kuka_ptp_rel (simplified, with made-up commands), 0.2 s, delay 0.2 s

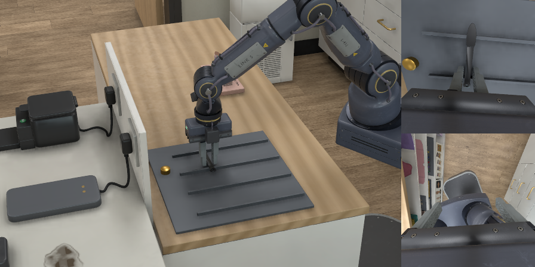R joints -30 -13 4 114 -16 90 53, 251 -169 281, 0 0 -100, -31 -95 0, 110. L joints 68 24 15 91 -22 50 -77, 291 594 28, 1 0 -100, -55 -83 0, 18. Torso joints 495. Base. Camera -666 1672 1000, 57 -63 -53, -75 -66 -2

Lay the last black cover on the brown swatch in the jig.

L: GRIP(8.2)
